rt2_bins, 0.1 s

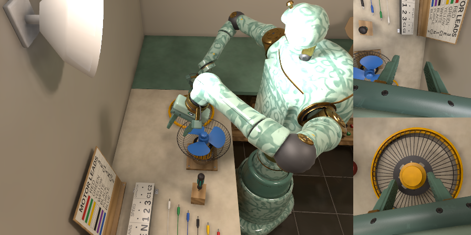R 394 -304 893, 33 22 -92, 54 -84 -1, 60. L 514 176 1244, 42 -4 -91, 86 -30 41, 50. Base. Camera 552 761 1964, -4 -66 -75, -100 8 -2

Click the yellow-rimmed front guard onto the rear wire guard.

0 129 129 124 128 128 128 116 128 128 128 128 128 128 139 128 128 128
